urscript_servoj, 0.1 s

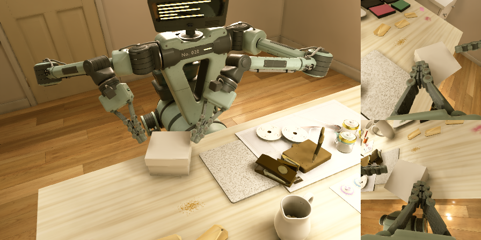R joints 94 104 -70 138 -82 67 56, 431 -325 98, 60 25 -76, -19 -88 -43, 0. L joints 86 20 -73 109 -105 61 52, 506 -177 96, 26 -69 -67, -68 -63 38, 0. Torso joints 175. Camera 1090 -404 609, -78 24 -58, 36 93 -9
servoj([1.6370, 1.8219, -1.2295, 2.4032, -1.4338, 1.1675, 0.9767]) # right
rq_move(255) # right
servoj([1.5053, 0.3529, -1.2749, 1.9019, -1.8250, 1.0628, 0.9160]) # left
rq_move(255) # left
set_torso([0.175])

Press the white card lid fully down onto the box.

servoj([1.6350, 1.7603, -1.2015, 2.3997, -1.4526, 1.1941, 1.0400]) # right
servoj([1.5237, 0.3157, -1.2719, 1.8921, -1.8328, 1.0774, 0.9484]) # left
